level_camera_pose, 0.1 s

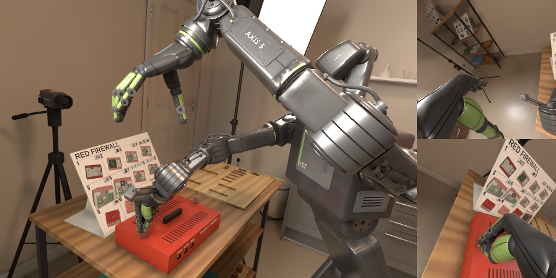R -143 460 663, 0 100 0, -66 0 75, 0, tips 13 41 122, 25 48 125, 5 51 125, -10 41 60, -21 40 54. L -97 91 483, 0 100 0, 97 0 24, 96, tips 15 12 123, 21 -106 124, 4 -106 125, -13 -107 122, -28 -104 102. Base. Camera 568, 3 25 97, 99 -11 0
R464615416500600500434500575000t500500500i500500500m500500500r500500500l500500500 L476523371500600500597500524096t500500500i500500500m500500500r500500500l500500500 B500500500

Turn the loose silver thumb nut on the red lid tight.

R465615417500600500407500536000t499501500i501503501m500499500r500500499 L476523371500600500597500523096
